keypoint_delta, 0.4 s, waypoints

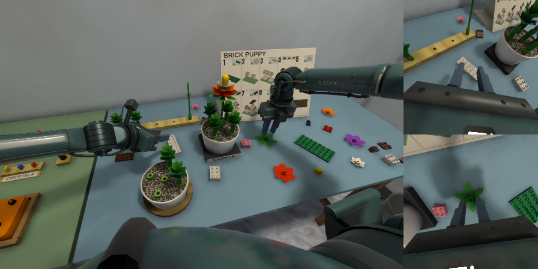R 258 449 472, 0 100 0, 98 0 17, 24. L -135 404 401, 46 61 65, 82 -1 -57, 30. Base. Head -19 45. Camera 497, 0 71 71, 100 0 0

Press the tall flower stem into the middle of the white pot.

R500500500 L580542609470502529460502510 B500500500
